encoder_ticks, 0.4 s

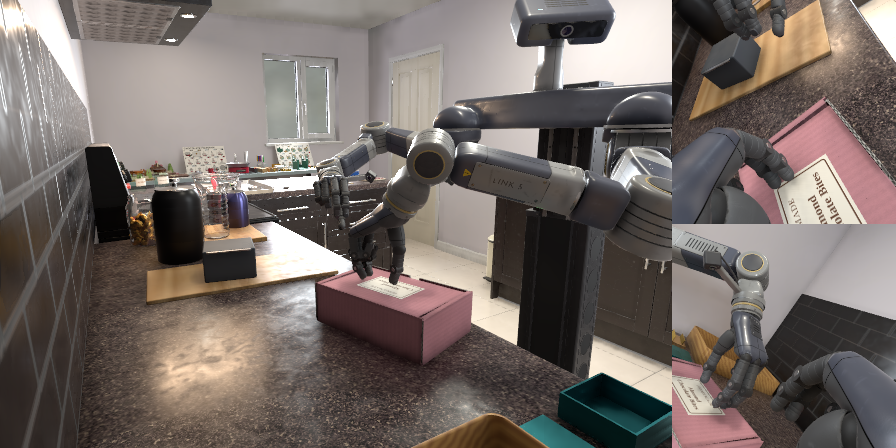R joints 85 97 -105 105 9 35 78, 472 -207 165, 38 57 -73, 46 57 68, 34, tips 15 23 125, 24 71 126, 6 71 125, -10 40 66, -22 39 59. L joints 17 81 -71 71 94 -75 -33, 529 -26 100, -1 3 -100, -13 99 3, 47, tips 15 -18 124, 23 -79 126, 7 -81 127, -10 -40 66, -21 -39 60. Torso joints 574. Base. Camera 1024 492 350, -59 -77 -22, -79 61 -2
3020,3148,852,3246,2147,2448,2939,34,15,23,125,24,71,126,6,71,125,-10,40,66,-22,39,59,2247,2967,1244,2854,3112,1197,1673,47,15,-18,124,23,-79,126,7,-81,127,-10,-40,66,-21,-39,60,574,0,0,2048

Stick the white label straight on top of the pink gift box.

3022,3147,851,3247,2146,2448,2937,52,15,13,124,24,81,126,6,81,125,-10,40,66,-21,39,59,2458,2941,1294,3075,3144,1176,1665,52,15,-13,124,24,-80,126,6,-81,125,-10,-41,65,-21,-39,60,575,0,0,2048
